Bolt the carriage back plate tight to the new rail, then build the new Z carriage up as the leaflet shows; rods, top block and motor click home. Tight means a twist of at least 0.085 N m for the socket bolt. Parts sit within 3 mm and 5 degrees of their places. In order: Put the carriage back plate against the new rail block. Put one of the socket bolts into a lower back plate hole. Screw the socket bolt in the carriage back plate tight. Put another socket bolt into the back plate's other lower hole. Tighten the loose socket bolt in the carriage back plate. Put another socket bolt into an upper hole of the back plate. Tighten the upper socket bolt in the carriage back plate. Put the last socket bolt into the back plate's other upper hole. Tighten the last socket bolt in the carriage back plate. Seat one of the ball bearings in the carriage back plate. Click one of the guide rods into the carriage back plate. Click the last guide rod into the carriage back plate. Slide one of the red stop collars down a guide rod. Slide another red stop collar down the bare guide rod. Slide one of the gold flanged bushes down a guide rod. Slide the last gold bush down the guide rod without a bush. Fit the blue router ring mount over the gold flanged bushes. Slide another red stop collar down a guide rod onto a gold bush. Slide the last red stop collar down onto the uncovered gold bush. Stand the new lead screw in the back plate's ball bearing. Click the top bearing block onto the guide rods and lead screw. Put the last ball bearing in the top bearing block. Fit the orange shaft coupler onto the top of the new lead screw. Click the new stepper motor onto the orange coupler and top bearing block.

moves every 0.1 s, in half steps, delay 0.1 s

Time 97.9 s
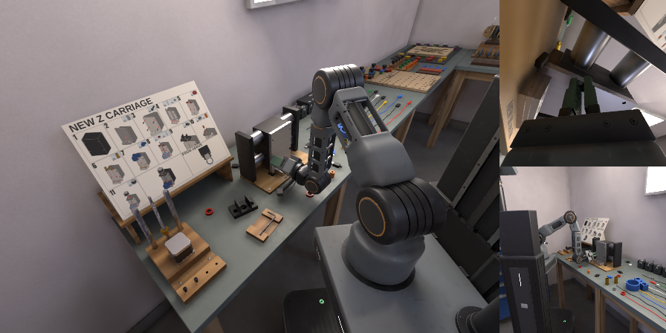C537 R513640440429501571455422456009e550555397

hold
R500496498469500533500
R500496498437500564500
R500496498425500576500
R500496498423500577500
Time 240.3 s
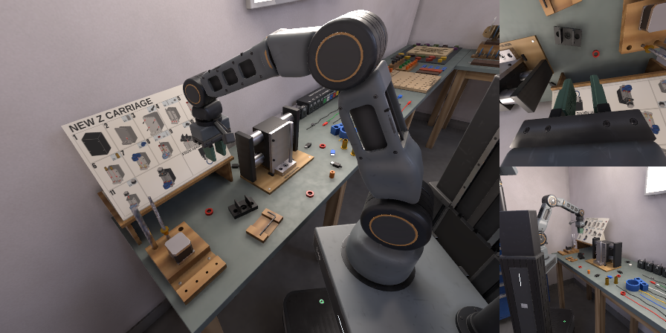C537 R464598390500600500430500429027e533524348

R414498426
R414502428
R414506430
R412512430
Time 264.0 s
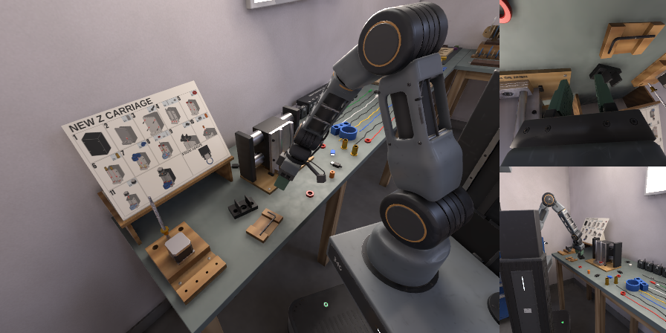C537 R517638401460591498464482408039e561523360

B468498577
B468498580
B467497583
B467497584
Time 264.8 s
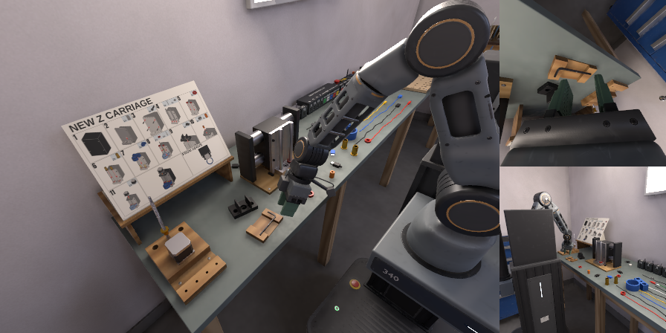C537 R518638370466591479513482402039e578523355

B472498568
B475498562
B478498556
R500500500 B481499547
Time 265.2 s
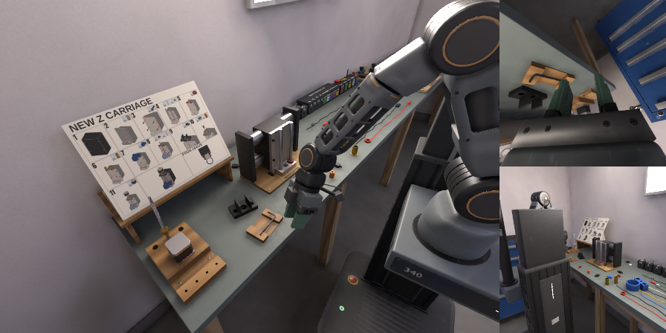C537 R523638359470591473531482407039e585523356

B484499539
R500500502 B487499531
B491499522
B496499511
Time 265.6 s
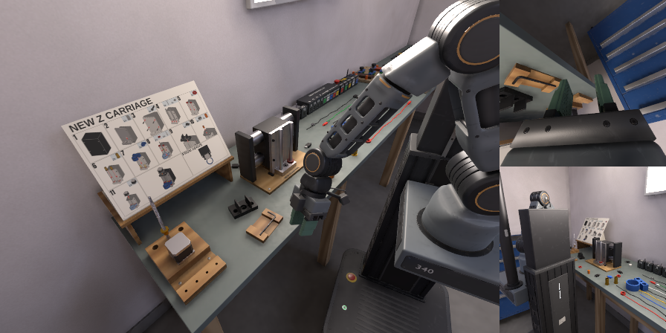C537 R526638355473591470540482410039e587523357

B497499501
B491499490
R500500502 B481500475
R501498506 B470500458
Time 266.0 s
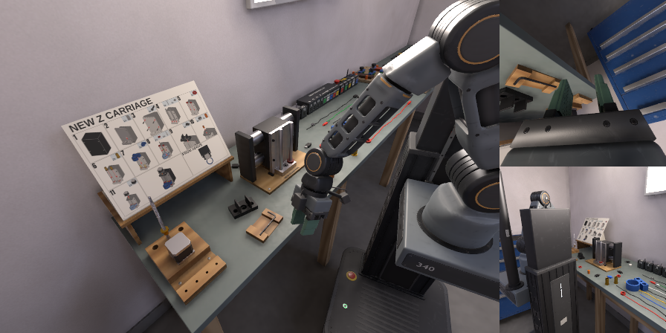C537 R528638360473592471538482409039e590523362

B460501444
B452502435
B447504425
R500500502 B442505420
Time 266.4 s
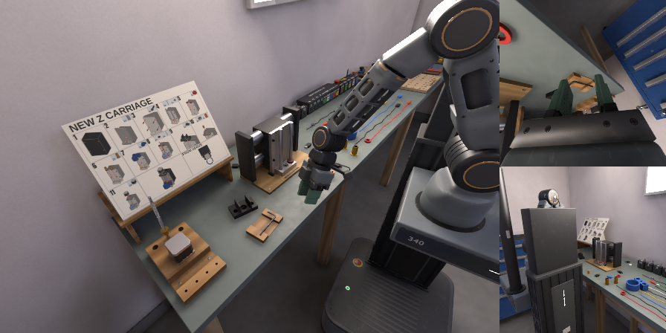C537 R539638394468592475523482404039e600523385

B439505417
B438505419
B440505420
B443505425
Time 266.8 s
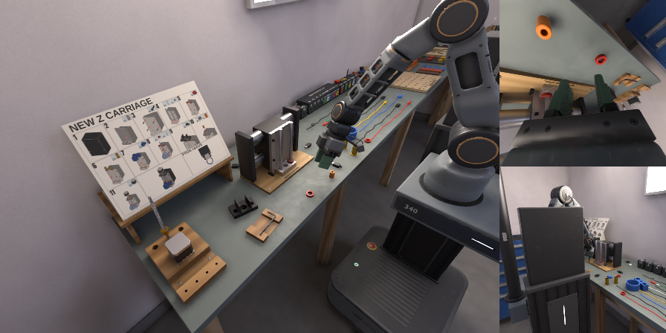C537 R563638435463591483500482402039e620523412

B447505432
B454504442
R500500498 B462503454
B472502468
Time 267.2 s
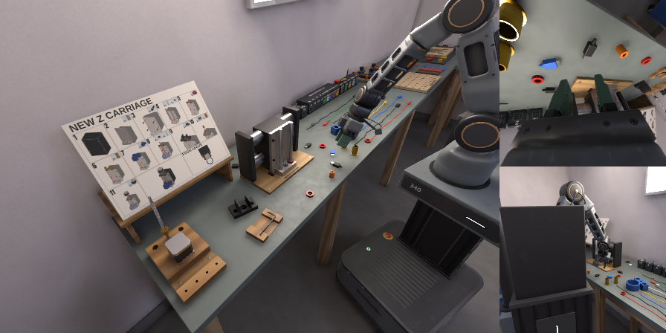C537 R588638463461591490482482403039e640523430

B482502480
R498500498
hold
R497500496
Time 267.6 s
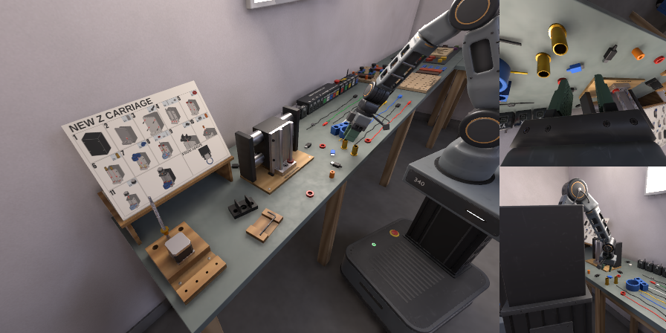C537 R594638468460591492479482404039e645523433

hold
R500500500
hold
hold
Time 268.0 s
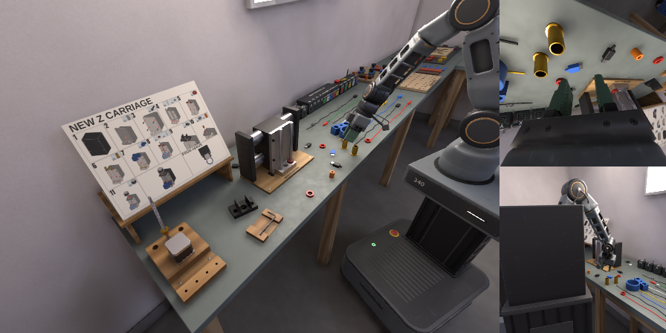C537 R593638467460591492479482404039e645523433

hold
R485506519503500495500 B500500500
R468512541504502489500
R458520555507502481500
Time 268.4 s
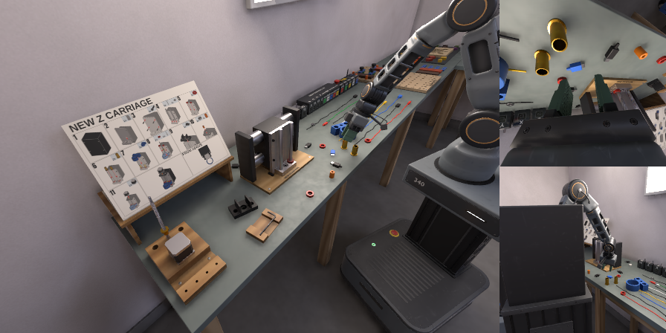C537 R590639471464593494478485404039e642525435

R458526557511502476500
R450536558512502474500
R444544557511502476500
R454546543509502480500
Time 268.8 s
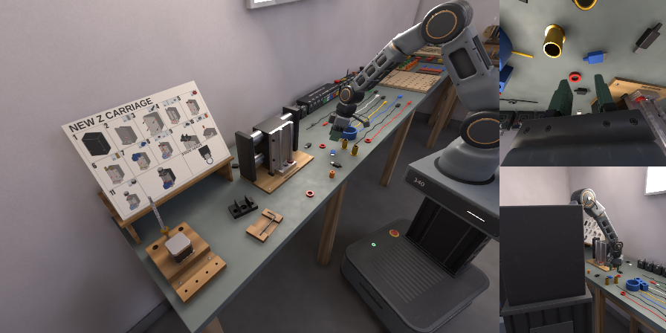C537 R582645482479598500475495403039e633532441

R473540524506502489500
R489524510503502495500
hold
hold
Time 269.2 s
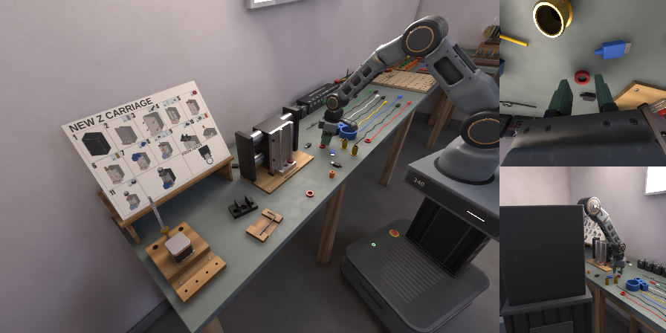C537 R577652487487599503474500403039e625540446

hold
hold
R500516502
R498530502
R498536502
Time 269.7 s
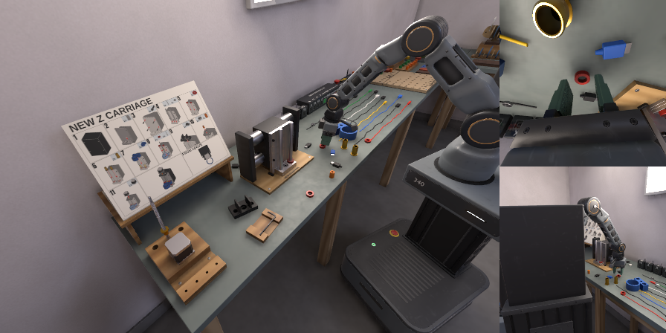C537 R577653487487599504474500403039e625541446

R500532502
R500520502
R500508500
hold
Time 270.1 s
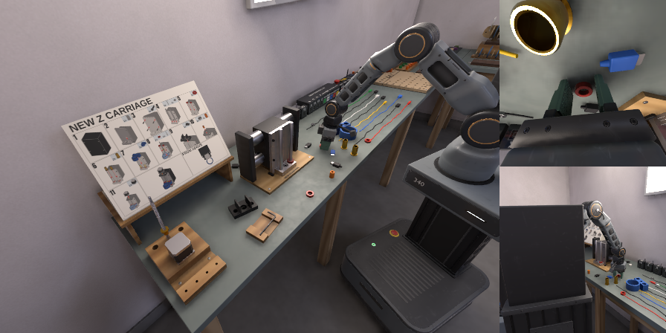C537 R577660488487599503474500403039e622545448

R500502500500500500497
hold
hold
R500502500502500500497
hold
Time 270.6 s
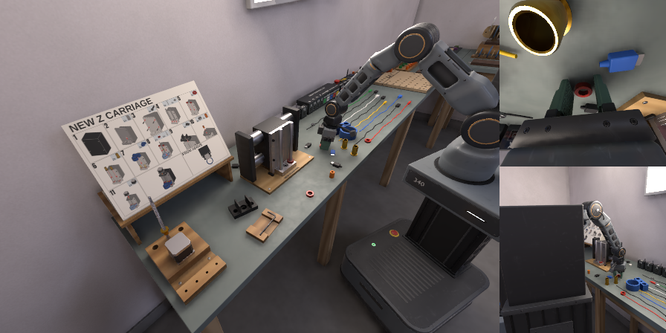C537 R576660488487599503474500403033e622545448

R500502500500500500497
hold
R500502502500500500497
hold
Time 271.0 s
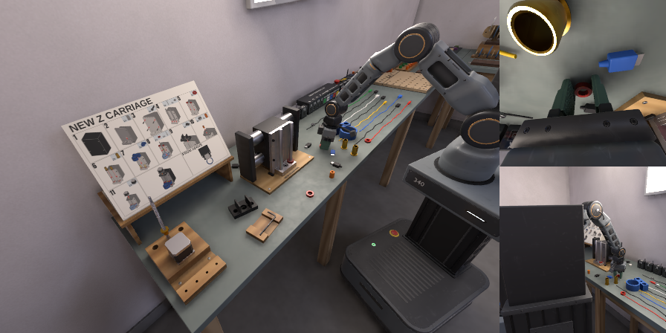C537 R576660487487599503474500403030e622545448

R500502502502500500497
hold
hold
hold
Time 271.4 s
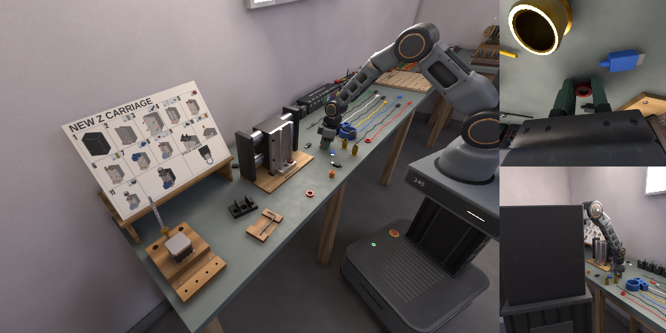C537 R576660488487599504474500404028e622545448

hold
R497480496
R492456489
R479432471
R469422454
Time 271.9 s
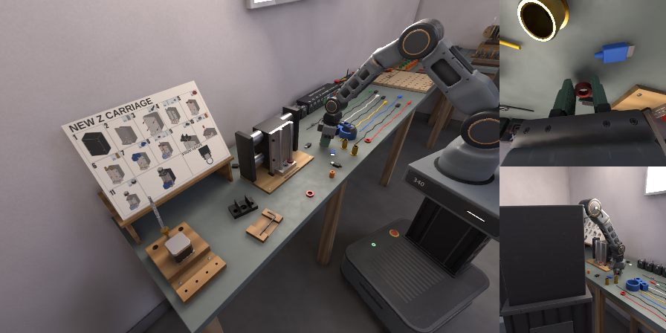C537 R575654486487599504474500404028e623542446

R462418447500504500500
R459418444498510500500
R455418442498516500500
R455418442500518500500
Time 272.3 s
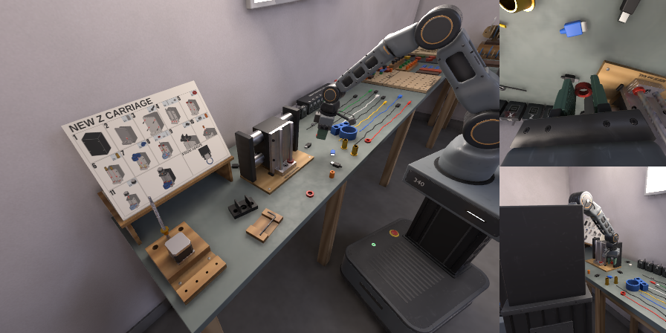C537 R567636475487599504469500405028e626533436

R455420444500520500500
R455420444498520500500
R451422445498522500500
R447422445500524500500
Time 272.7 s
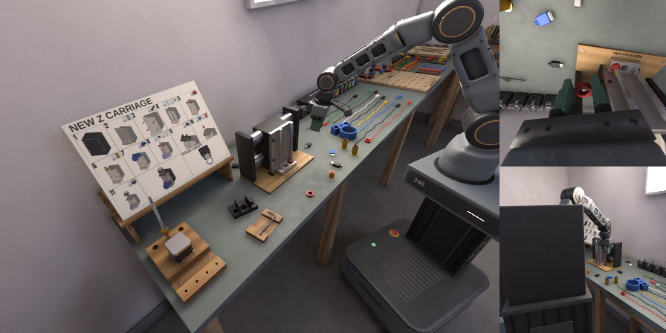C537 R557619463488599506455500410028e629528427

R442424448500524500500
R438428451498524500500
R428444450498524500500
R419462448500522500500
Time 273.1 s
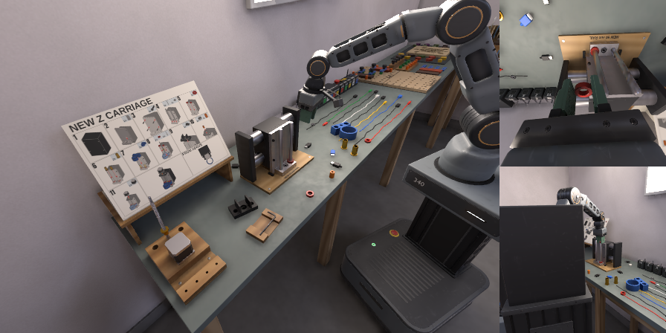C537 R544603452489599508440500420028e627528421

R411482445500520500500
R413496449500516500500
R431512460500510502500
R454520475
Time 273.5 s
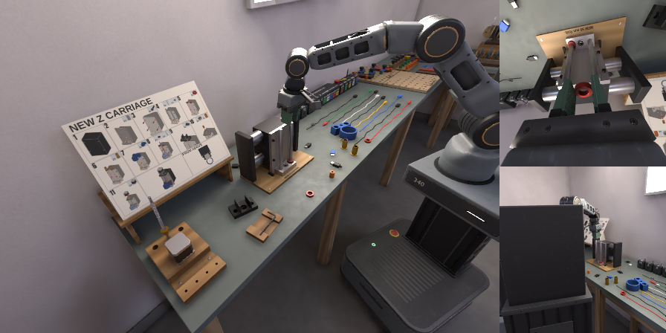C537 R525601441491599510429501429028e612539418

R478516487
hold
hold
hold
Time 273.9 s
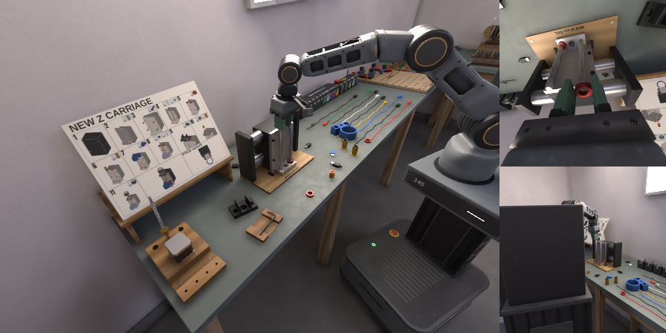C537 R522603439491599510429500429028e609541417

R499512504
R499524506498498498500
R499532504
R498534502500500502500
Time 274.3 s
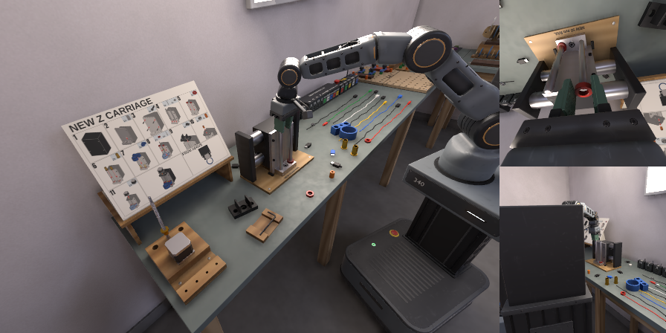C537 R522607440491599509430500429028e608542418

R500528500507500509500
R500520500517500516500
R500514500521500521500
R498514502526500526500
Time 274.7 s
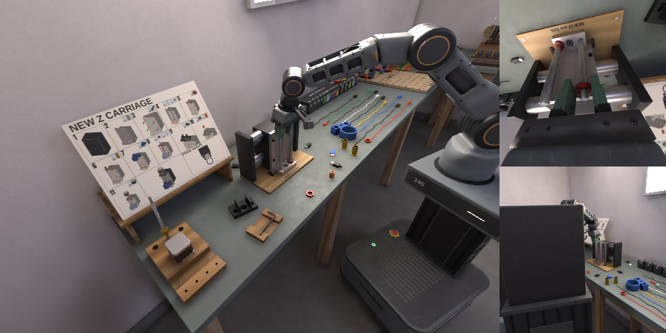C537 R522612440483597517430500429028e610540417

R498514502527500528500
R498516502527500528500
R498518502526500526500
R498518502526500526500
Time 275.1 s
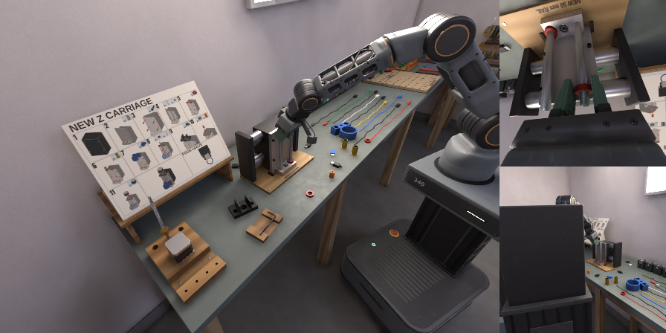C537 R522615440464587535430500429028e615535413

R498522502522500523500
R498530502517500518500
R498552500507500507500
R498572500498500498500
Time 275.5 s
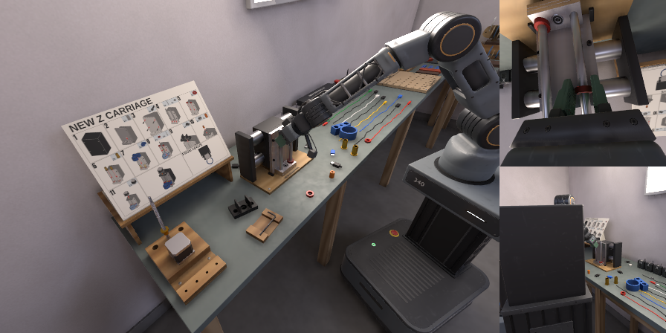C537 R521620440452574547430500429028e615534411

R500582500
R500582500
R500580500
R500574500
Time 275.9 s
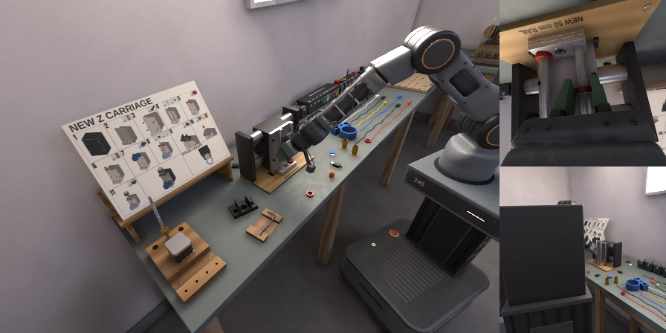C537 R521639440454576546430500429028e607543412

R500558500
R500542500
R500522500
hold
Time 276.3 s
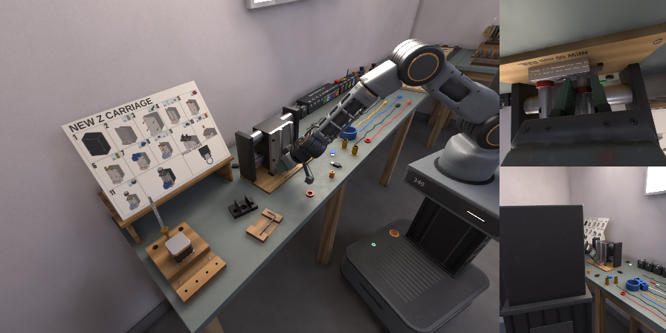C537 R522648440453576546430500429028e603548412

hold
R500498500500500500506
hold
hold
R500500500
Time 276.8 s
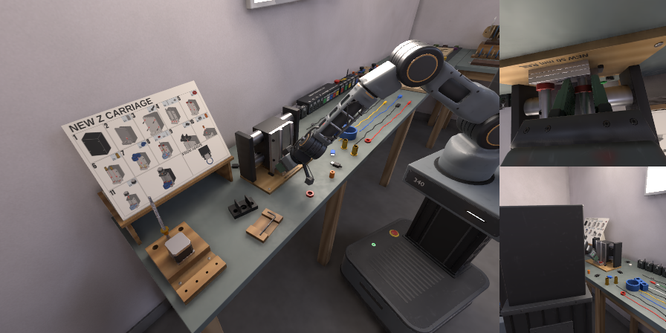C537 R522649440453576546430500429034e603549412

R504498497
R516488483
R532476473500502498500
R552474486495506497500
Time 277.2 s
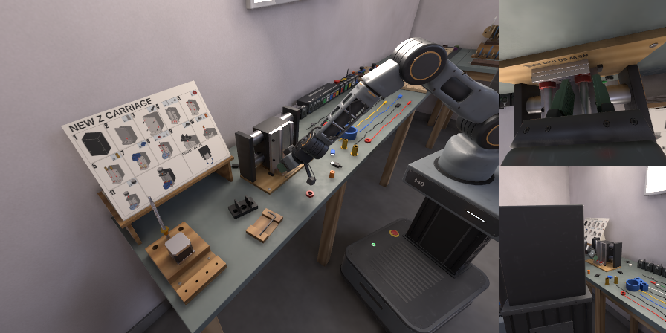C537 R525646437454576546430500429034e605545410

R567482512491512495500
R583488540487518494500
R594492556483522493500
R598492562480526491500
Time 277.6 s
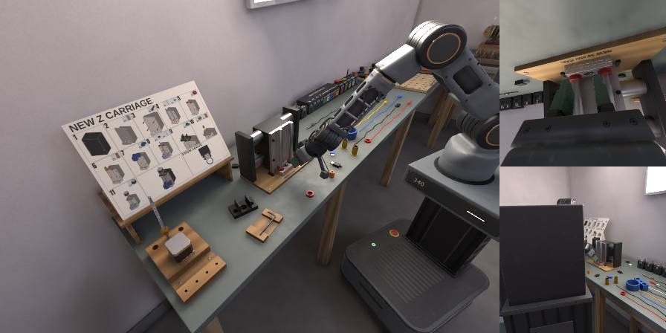C537 R539643442461581544423498436034e611538412

R599494564480528491503
R601498563480530489500
R601504565478530489500
R599508566476530489500
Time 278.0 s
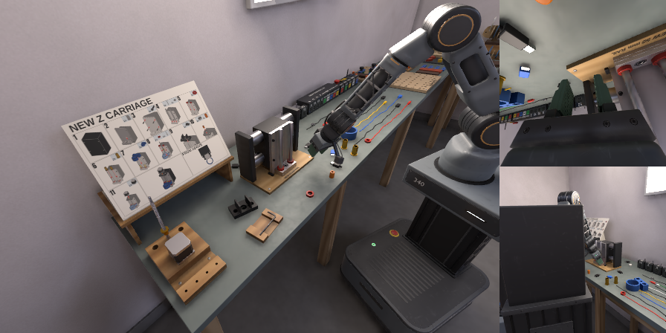C537 R563642456476590537410495456037e623530421

R597510566478530489500
R597506564478530489500
R597502564478530489500
R593494567478530489500
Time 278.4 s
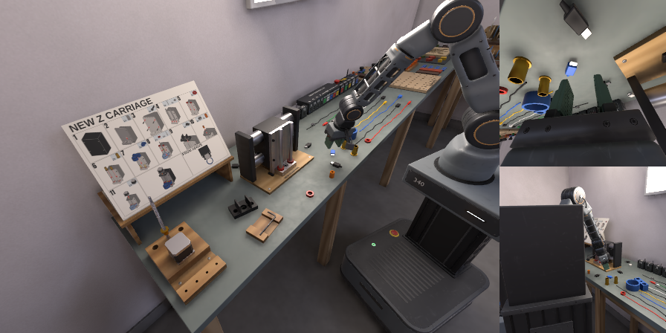C537 R581644468488596527403495475037e629528427

R589490565480526489500
R568498550485520492500
R546508535491514493500
R521510517495508497500
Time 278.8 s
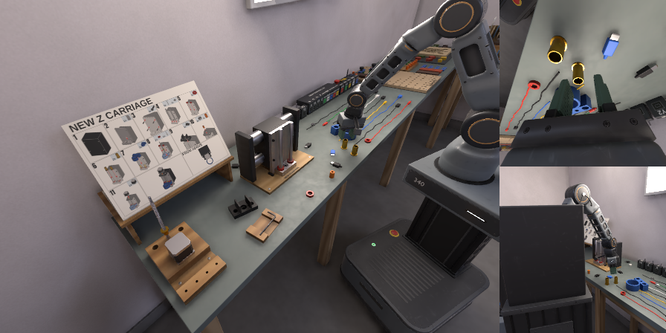C537 R598643481498599514400499493037e637527436

R507504505
hold
hold
R498518500
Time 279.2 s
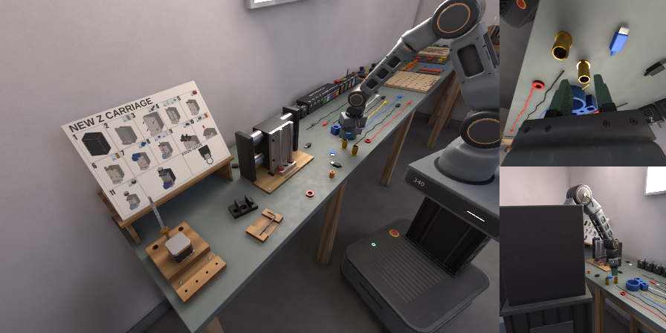C537 R599644481499599514400500495037e637528437

R496538501
R496546501
R498540500
R500524500
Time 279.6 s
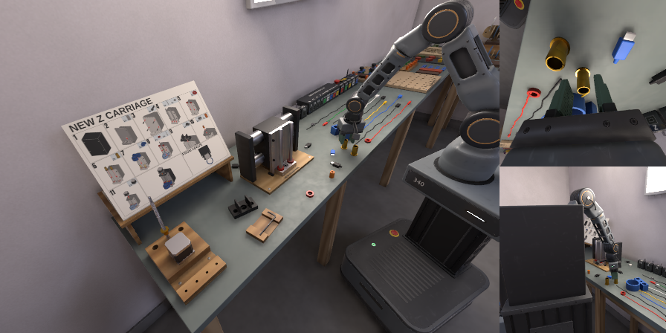C537 R599651481499599514400500495037e633531440

hold
hold
R500500500500500498497
hold
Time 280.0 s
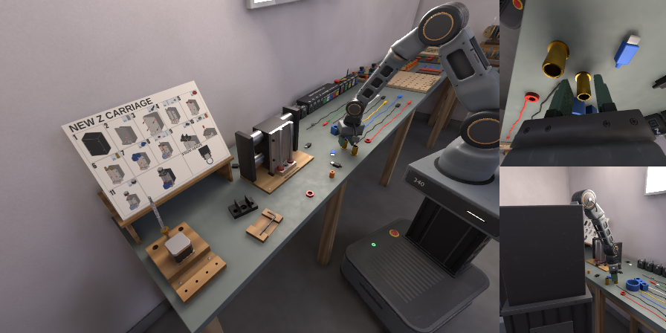C537 R599653481499599514400500495037e632533441

hold
hold
R500498500500500500497
hold
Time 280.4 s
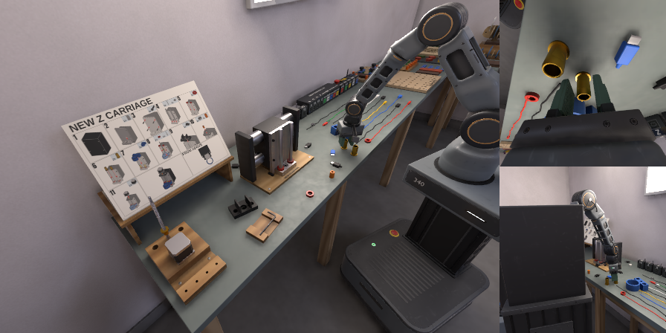C537 R599653481500599513400501495031e632533441

R500500500500500500497
hold
R500500500500500500497
hold
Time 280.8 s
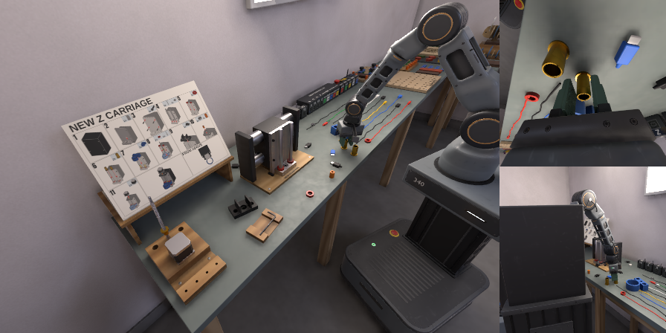C537 R599653481500599513400501495025e632533441

R500500500500500500497
hold
R500500500500500500497
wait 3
R493478497500496500500
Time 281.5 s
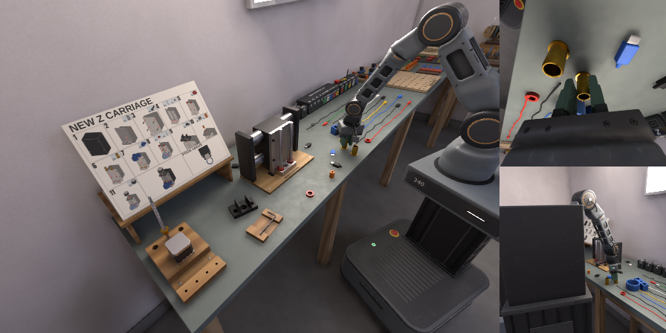C537 R599653481500599513400501495022e632533441

R487452492500494500500
R467430481502488500500
R447422470500480500500
R432420464500476500500
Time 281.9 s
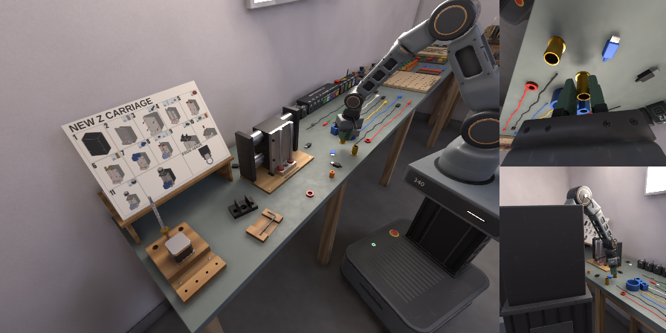C537 R594642479499599514401501488022e634529436

R427420461500476500500
R425422461500474500500
R423424461498472500500
R423426461498472500500
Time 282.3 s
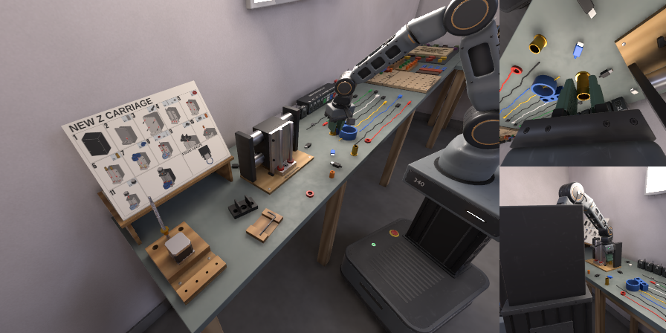C537 R578626471496599513405501469022e636524427

R421426461500470500500
R421426461500470500500
R423426461500470500500
R421430461500470500500
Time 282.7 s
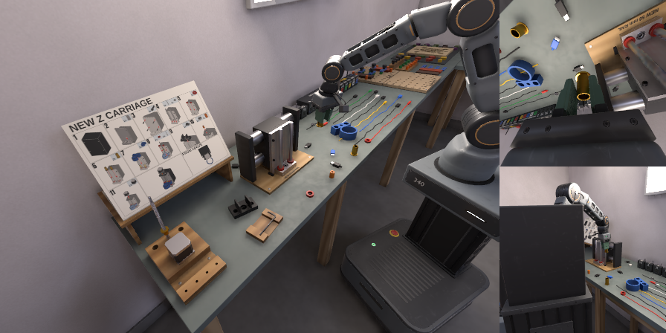C537 R561610463494599512414501450022e634524423

R415438458500472500500
R409448459498476500500
R409458461498478502500
R426478469500484502500
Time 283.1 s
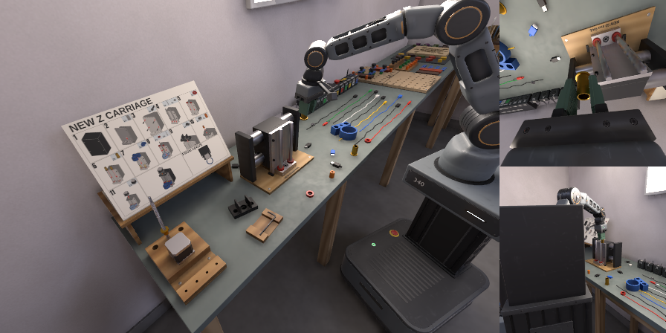C537 R543597454492599510425500434022e626528421

R448498478500490500500
R474504490500496500500
R491502497
hold
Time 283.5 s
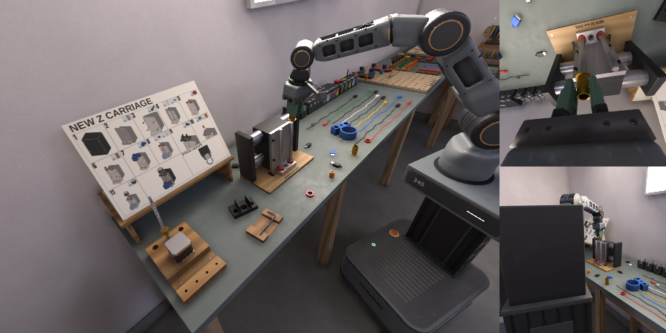C537 R534596450491599509430501429022e618533421

hold
R499512504
R499524506
R499534504
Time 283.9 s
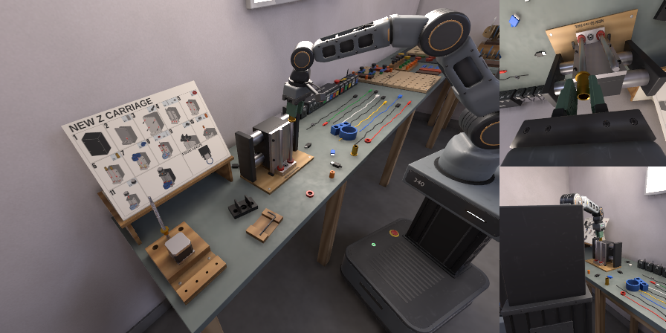C537 R533598451491599509430500429022e618534421

R498534500
R500534500502500502500
R500534500505500505500
R498528500512500514500
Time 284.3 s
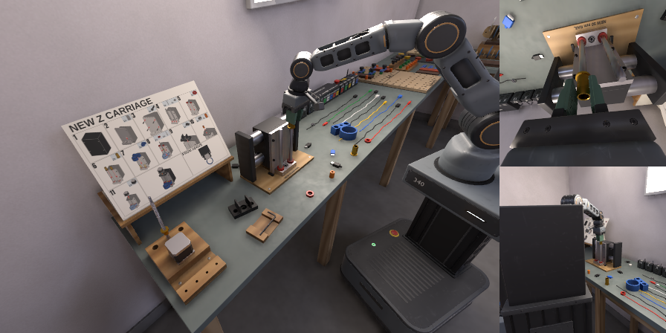C537 R533605451490599510430500429022e617535421

R498520502522500523500
R498514502526500526500
R498514502527500528500
R497516505529500528500
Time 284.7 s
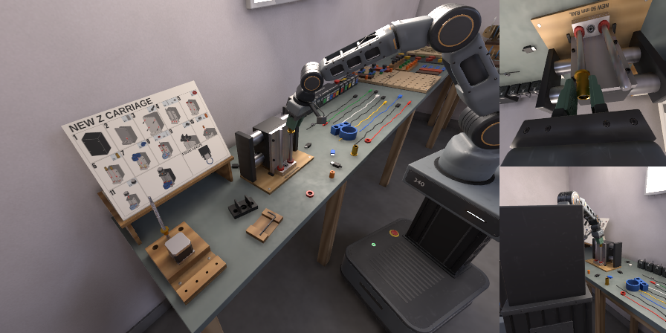C537 R533610451475593525430500429022e621531419

R497514505529500528500
R497516505527500528500
R496518503524500527500
R498540500
